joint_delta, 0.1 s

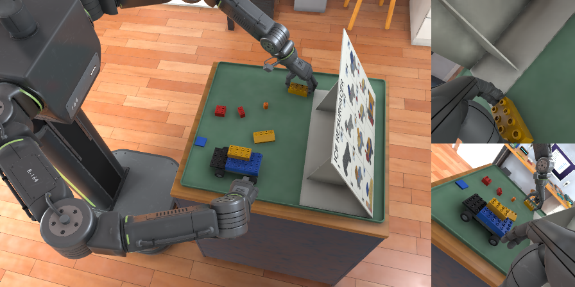R joints 85 41 -94 66 125 -67 -73, 587 -193 121, 0 1 -100, 3 100 1, 76, tips 12 -5 104, 20 84 105, 5 83 105, -9 34 55, -18 32 50. L joints 86 35 -119 56 94 -26 17, 686 281 22, 0 0 -100, -98 18 1, 59, tips 13 -5 104, 20 -76 106, 5 -76 105, -8 -34 54, -18 -33 48. Torso joints 684. Base. Camera 691 -512 958, -21 48 -85, 97 24 -10

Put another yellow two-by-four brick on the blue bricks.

R500500500500500500500499t500500500i500499500m500500500r500500499l500500500 L504501500503499497502485t501481499i499509500m500510499r500500498l501500498 B500500500
